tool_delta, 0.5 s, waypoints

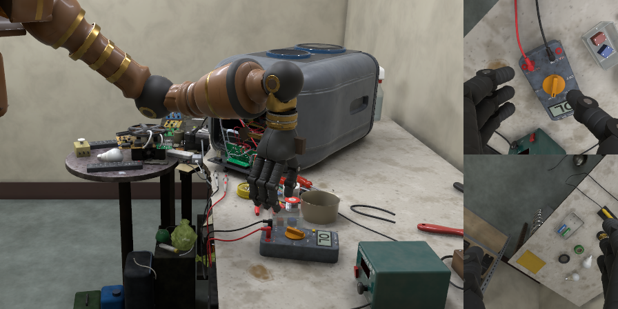R -117 -12 495, 0 100 0, 66 0 75, 126, tips 0 -75 145, 23 74 147, 0 74 147, -23 74 147. L 105 419 968, 1 100 0, 63 -1 77, 58, tips 0 38 145, 23 -37 147, 0 -37 147, -23 -37 147. Camera 544, 1 33 95, 100 -3 0

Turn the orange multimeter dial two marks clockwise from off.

R499500501500500500500 L528471493501501500502t500501500i500499500m500499500r500499500
